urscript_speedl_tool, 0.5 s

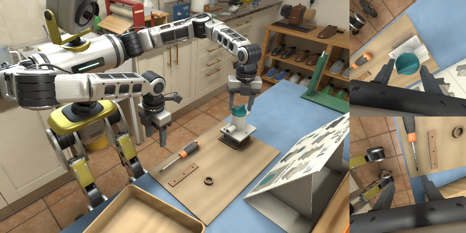R -69 554 624, 0 100 0, 68 0 -73, 60. L 240 526 765, 0 100 0, 100 0 -9, 58. Base. Camera 1494, -1 60 80, 100 1 0

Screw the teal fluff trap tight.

speedl(in_tool([0.000, 0.000, 0.000, 0.00, 0.00, 0.00]), a=5) # right
rq_move(115) # right
speedl(in_tool([0.000, 0.000, -0.001, 0.00, 0.00, -1.96]), a=5) # left
rq_move(120) # left
set_base([0.000, 0.000, 0.000])
